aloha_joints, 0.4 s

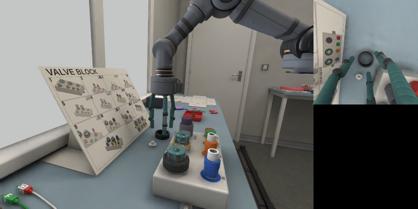R joints 24 -29 55 84 -13 50 -152, 634 -30 42, -1 0 -100, -60 -80 1, 75. Torso joints 773. Camera 497 542 269, 27 -94 -22, -96 -28 3
[0.422, -0.500, 0.952, 1.460, -0.223, 0.865, -2.644, 0.59, 0.773]

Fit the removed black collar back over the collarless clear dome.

[0.426, -0.505, 0.963, 1.467, -0.210, 0.839, -2.645, 0.59, 0.773]
